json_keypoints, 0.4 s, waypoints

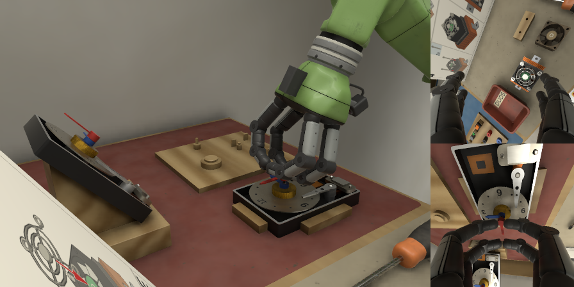R 501 -434 56, 32 -27 -91, 45 89 -11, 7, tips 18 -13 131, 18 10 132, -18 8 130, -18 -9 131. L 611 -57 148, 39 -19 -90, -92 -10 -38, 126, tips 18 74 147, 18 -74 147, -18 -74 147, -18 74 147. Camera 887 -235 273, -74 -57 -37, -60 80 -3
{"right": {"points": [462.4, -401.8, 165.2, 495.2, -446.4, 57.9, 507.3, -422.3, 55.0], "thumb": [18.4, -13.1, 131.1], "index": [18.4, 10.0, 131.6], "middle": [-18.4, 7.9, 130.2], "ring": [-18.4, -8.9, 130.6]}, "left": {"points": [563.3, -34.1, 255.5, 543.5, -63.7, 119.6, 677.8, -49.3, 175.5], "thumb": [18.4, 74.0, 146.6], "index": [18.4, -74.1, 146.5], "middle": [-18.4, -74.1, 146.5], "ring": [-18.4, 74.1, 146.5]}}

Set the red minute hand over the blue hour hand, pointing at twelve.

{"right": {"points": [461.2, -401.9, 161.3, 496.1, -443.2, 53.7, 505.1, -425.4, 51.6], "thumb": [18.4, -11.1, 129.9], "index": [18.4, 7.1, 130.3], "middle": [-18.4, 8.0, 130.1], "ring": [-18.4, -9.0, 130.5]}, "left": {"points": [563.3, -34.0, 255.5, 543.5, -63.6, 119.6, 677.7, -49.2, 175.5]}}
